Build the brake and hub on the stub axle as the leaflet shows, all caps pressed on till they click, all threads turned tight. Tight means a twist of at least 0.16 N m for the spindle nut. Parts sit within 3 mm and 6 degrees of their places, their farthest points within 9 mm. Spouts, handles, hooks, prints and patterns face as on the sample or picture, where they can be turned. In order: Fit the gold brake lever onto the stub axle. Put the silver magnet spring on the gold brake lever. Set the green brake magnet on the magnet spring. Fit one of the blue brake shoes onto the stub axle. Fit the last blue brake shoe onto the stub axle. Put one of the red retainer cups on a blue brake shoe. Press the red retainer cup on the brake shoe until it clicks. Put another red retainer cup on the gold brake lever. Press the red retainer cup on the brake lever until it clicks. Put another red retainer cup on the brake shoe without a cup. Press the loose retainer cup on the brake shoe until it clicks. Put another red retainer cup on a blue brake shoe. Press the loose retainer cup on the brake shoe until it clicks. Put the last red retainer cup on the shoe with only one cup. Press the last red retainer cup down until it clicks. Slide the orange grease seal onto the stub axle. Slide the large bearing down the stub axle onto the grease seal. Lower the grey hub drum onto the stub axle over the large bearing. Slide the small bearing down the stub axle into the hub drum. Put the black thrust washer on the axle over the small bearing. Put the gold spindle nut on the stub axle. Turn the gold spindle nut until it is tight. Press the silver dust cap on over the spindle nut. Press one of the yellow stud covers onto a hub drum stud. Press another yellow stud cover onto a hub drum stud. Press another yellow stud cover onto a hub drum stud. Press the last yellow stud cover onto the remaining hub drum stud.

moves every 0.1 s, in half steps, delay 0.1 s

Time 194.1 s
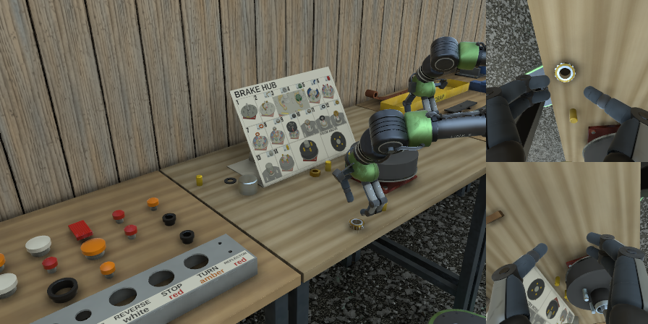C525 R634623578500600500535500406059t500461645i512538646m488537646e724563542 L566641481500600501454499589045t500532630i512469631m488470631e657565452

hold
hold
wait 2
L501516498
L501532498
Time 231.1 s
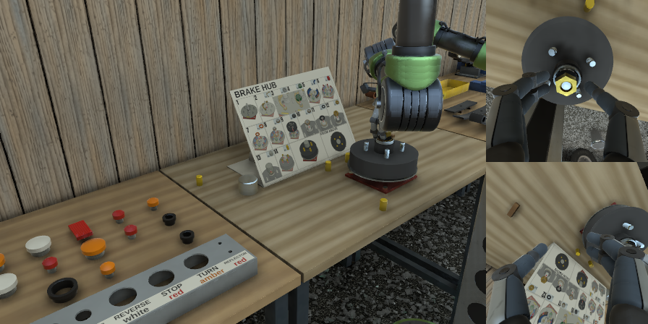C525 R614603582500600500499500400059t500461645i512538646m488537646e684563517 L598616545498600499567501574052t500535646i512466647m488466647e576564447

L488498485
L488498481500500496500
L497498470
L505498458
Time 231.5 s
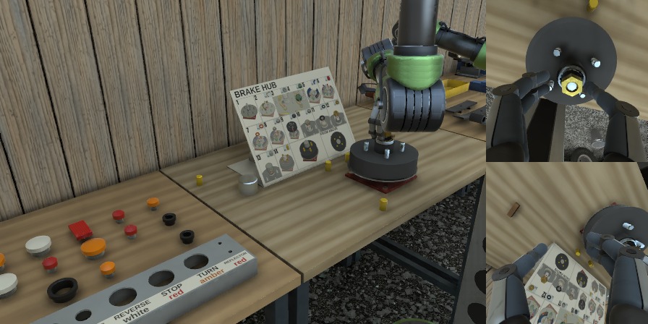C525 R614603582500600500499500400059t500461645i512538646m488537646e684563517 L597616542500600500567500574052t500535646i512466647m488466647e577564444

L501500449
L487500445
L469500455t500496500
L452500471
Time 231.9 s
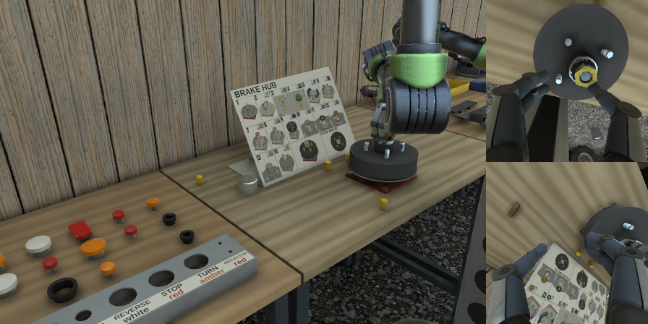C525 R614603582500600500499500400059t500461645i512538646m488537646e684563517 L597616536501600500568500574057t500540646i512466647m488466647e576562438

L444500496t500492499
L441500523t500491499
L452500551t500493499
L477502561
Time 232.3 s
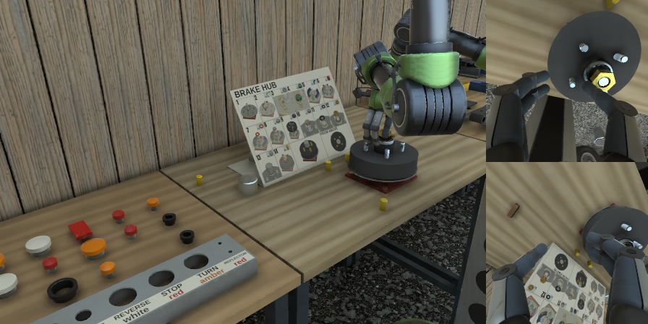C525 R615603581500600500499500400059t500461645i512538646m488537646e684563517 L590616534501600500568500573046t500530645i512466647m488466647e579562435

L508502559t500503501
L533502549t500506501
L551500524t500508501
L559500499t500509501
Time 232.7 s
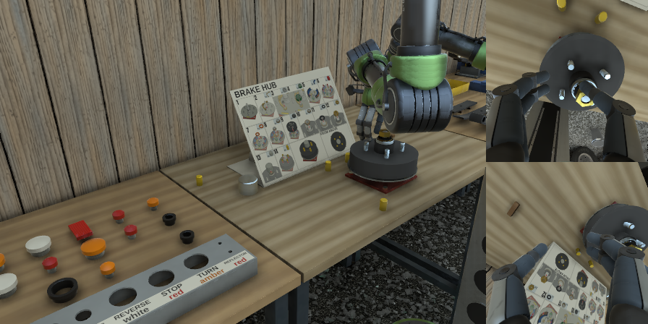C525 R614603582500600500499500400059t500461645i512538646m488537646e684563517 L589616543501600500567500574046t500529645i512466647m488466647e579564443

L553498474t500508501
L540500454
L515500446
L491500445t500498500
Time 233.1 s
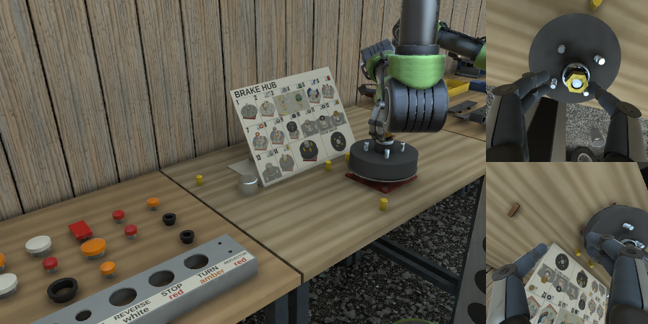C525 R615603582500600500499500400059t500461645i512538646m488537646e684563517 L597616540500600500567500574056t500539646i512466647m488466647e577563442

L470500458
L453500473t500495500
L445500497t500492499
L443500524t500491499
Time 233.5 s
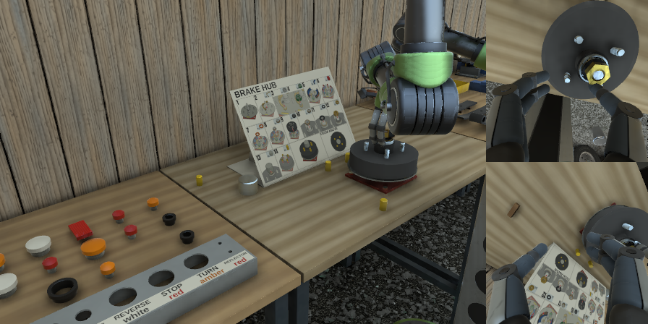C525 R615603581500600500499500400059t500461645i512538646m488537646e684563517 L594616532501600499569500573057t500540646i512466647m488466647e578561434

L452500551t500492499
L476502563
L504502561t500504501
L532502550t500506501
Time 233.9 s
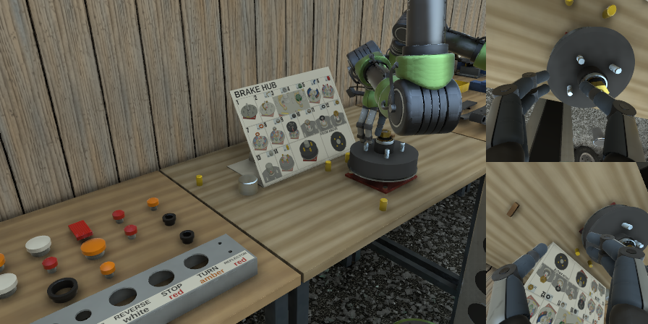C525 R614603582500600500499500400059t500461645i512538646m488537646e684563517 L587616540501600500568500574045t500528644i512466647m488466647e579563441

L552500527t500508502
L560500502t500509501
L553498474t500508501
L540498454
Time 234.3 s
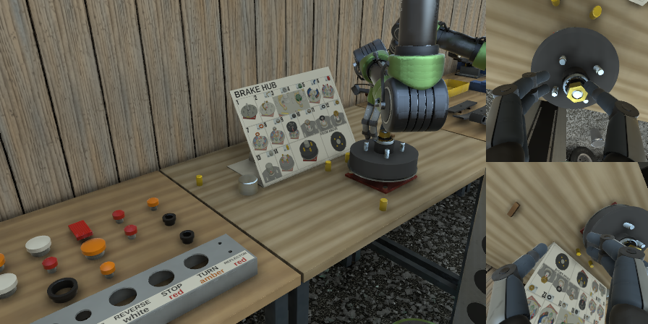C525 R614603582500600500499500400059t500461645i512538646m488537646e684563517 L594616543500600500567500574054t500537646i512466647m488466647e578564444

L515498446
L491500445t500498500
L469500460t500497500
L453502473t500494499
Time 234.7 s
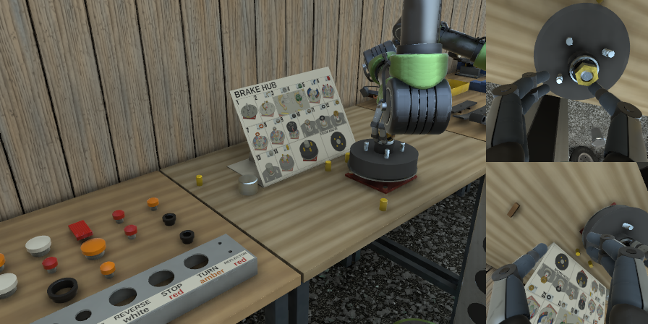C525 R614603582500600500499500400059t500461645i512538646m488537646e684563517 L596616535501600500568500574059t500542646i512466647m488466647e576562436

L444500499t500492499
L443500524t500491499
L455500550t500494500
L477502561
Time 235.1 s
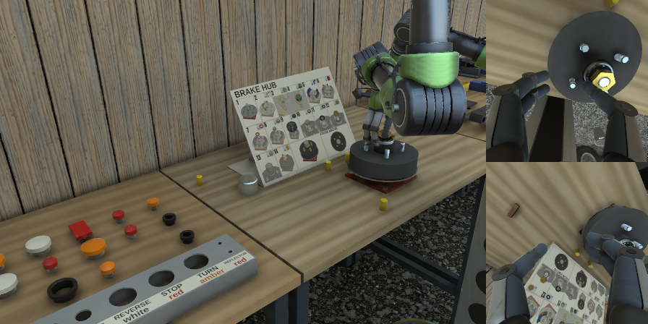C525 R615603581500600500499500400059t500461645i512538646m488537646e684563517 L590616534501600500568500573047t500530645i512466647m488466647e579562435

L506502560t500504501
L531500549t500506501
L552500527t500508501
L560500502t500509501
